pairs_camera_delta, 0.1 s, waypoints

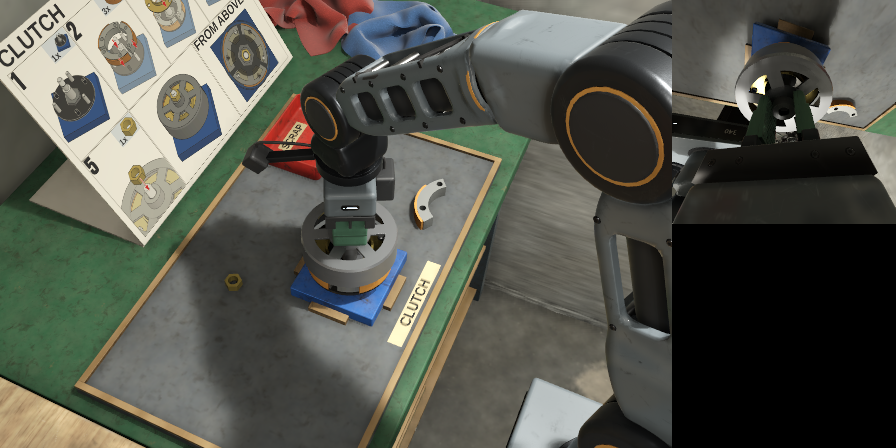R 15 0 901, 2 62 78, -1 -78 62, 25. Base. Camera 822, -2 -63 -78

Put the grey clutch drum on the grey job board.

position x=-2 y=-21 z=-29 rotation rx=+0.1 ry=-0.1 rz=-0.1 grip=-25 | base forward=+0 left=+0 turn_left=+0.0
